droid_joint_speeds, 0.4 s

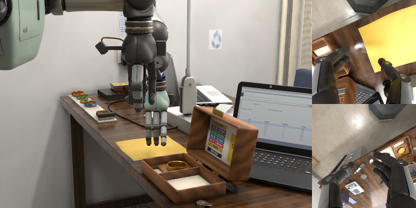R joints 137 53 -135 108 -77 23 46, 496 -364 282, 0 0 -100, 0 100 0, 46, tips 0 -33 145, 23 31 146, 0 31 146, -23 31 146. L joints 92 12 -111 92 -70 1 82, 504 26 77, 1 0 -100, -4 100 0, 71, tips 0 45 145, 23 -43 147, 0 -43 147, -23 -102 130. Torso joints 721. Base. Camera 610 -1379 529, -7 97 -24, 100 8 0

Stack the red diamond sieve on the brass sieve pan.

[0.01, -0.01, 0.00, -0.01, -0.01, 0.02, -0.01, 0.63, 0.000, 0.000, 0.000, 0.000, 0.000, 0.000, 0.000, 0.000, 0.000, 0.000, 0.000, 0.000, 0.07, 0.66, -0.09, 0.81, 0.03, -0.25, 0.63, 0.43, 0.000, 0.000, 0.000, 0.000, 0.000, 0.000, 0.000, 0.000, 0.000, 0.000, 0.000, 0.000, -0.008, 0.000, 0.000, 0.000]
